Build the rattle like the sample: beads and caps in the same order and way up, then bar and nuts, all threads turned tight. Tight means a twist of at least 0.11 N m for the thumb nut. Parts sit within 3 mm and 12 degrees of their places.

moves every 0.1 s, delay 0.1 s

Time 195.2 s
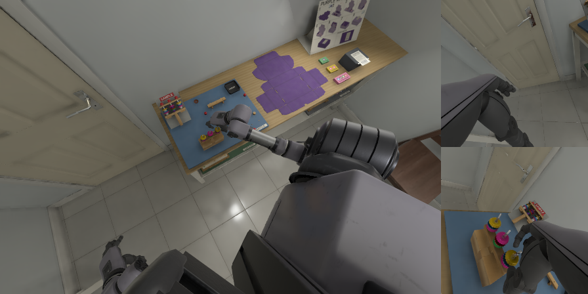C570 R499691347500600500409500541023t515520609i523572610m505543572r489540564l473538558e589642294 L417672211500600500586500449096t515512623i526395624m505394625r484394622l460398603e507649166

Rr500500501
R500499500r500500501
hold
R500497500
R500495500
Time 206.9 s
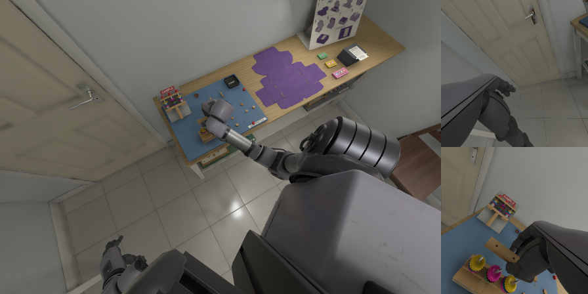C572 R484678348500600500449500586016t515531624i522563625m505563625r488543556l472540550e559649279 L412672203500600500586500449096t515512623i526395624m505394625r484394622l460398603e502649157

R502503485500499499500
R502503488500498499500
R501502493
R500503496
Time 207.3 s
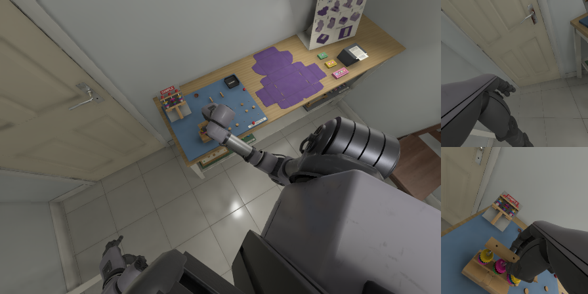C572 R485679342501600500447500585016t515531624i522563625m505563625r488543556l472540550e560650273 L412672203500600500586500449096t515512623i526395624m505394625r484394622l460398603e502649157

R500504498
R500504500
R500503501
R500503500
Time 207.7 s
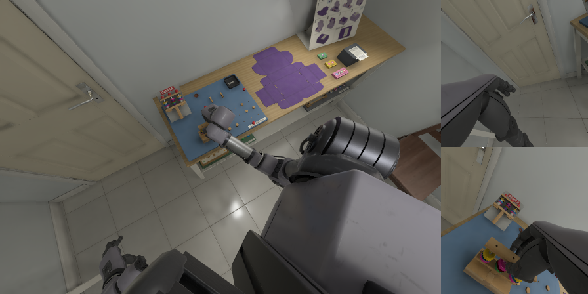C572 R485680342500600500447500585016t515531624i522563625m505563625r488543556l472540550e560650272 L412672203500600500586500449096t515512623i526395624m505394625r484394622l460398603e502649157

R500503500
R500504500
hold
R500501500
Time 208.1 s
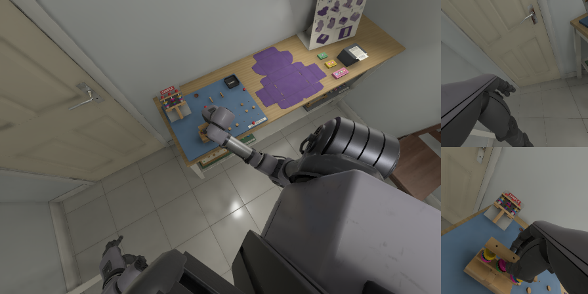C572 R485682342501600500447500585016t515531624i522563625m505563625r488543556l472540550e560650272 L412672203500600500586500449096t515512623i526395624m505394625r484394622l460398603e502649157

hold
hold
R500504500
R500507500
R500506500
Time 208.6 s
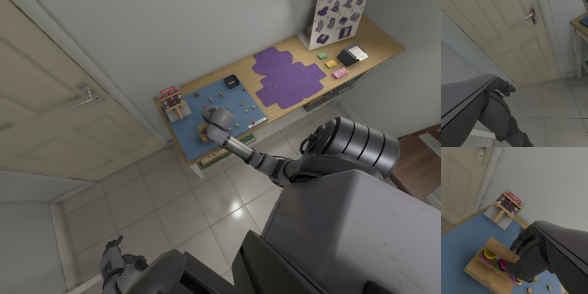C572 R485683342500600500447500585016t515531624i522563625m505563625r488543556l472540550e560650271 L412672203500600500586500449096t515512623i526395624m505394625r484394622l460398603e502649157

hold
hold
hold
Rt501512497i500494498m500494498
Rt499500500i500499500m500499500
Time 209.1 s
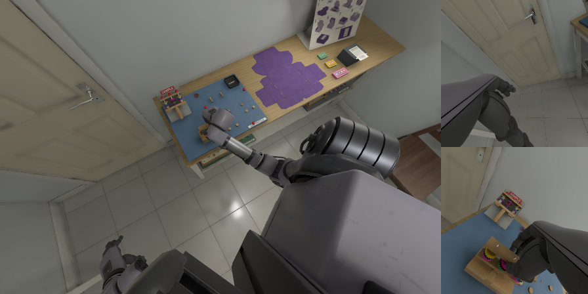C572 R485684342500600500447500585016t515531624i522563625m505563625r488543556l472540550e560650271 L412672203500600500586500449096t515512623i526395624m505394625r484394622l460398603e502649157

Rt500499500i500501500m500501500
hold
Rt500500499i500501500m500501500
Ri500501500m500501500
